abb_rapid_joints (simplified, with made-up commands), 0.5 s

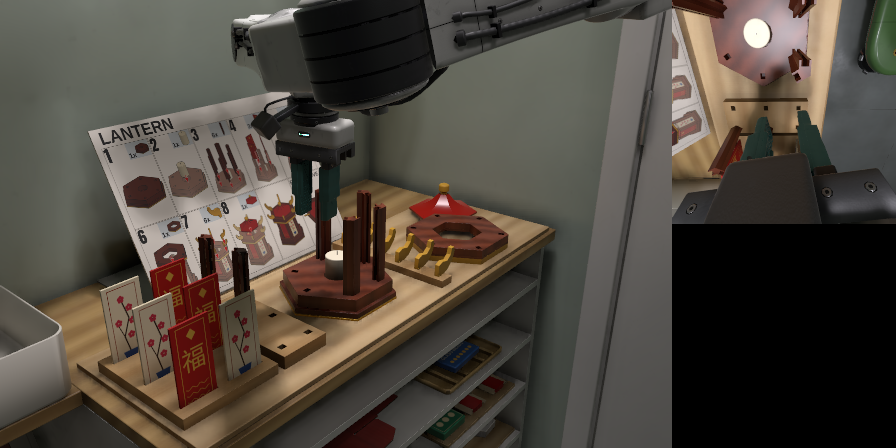R joints -77 80 100 110 -77 -85 45, 704 137 189, 0 0 -100, -98 -18 0, 30. Torso joints 522. Base. Camera 91 784 527, 62 -69 -38, -75 -66 -1
MoveAbsJ [-76.5,80.0,99.5,109.7,-77.3,-84.5,44.8], v10, fine, tool0;
g_MoveTo 30.2;
Set_torso [522.2];
Set_base [0.0,0.0,0.0];

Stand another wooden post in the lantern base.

MoveAbsJ [-79.5,76.8,95.6,99.1,-76.3,-86.5,7.7], v150, fine, tool0;
Set_torso [524.3];
Set_base [0.1,-0.1,0.0];
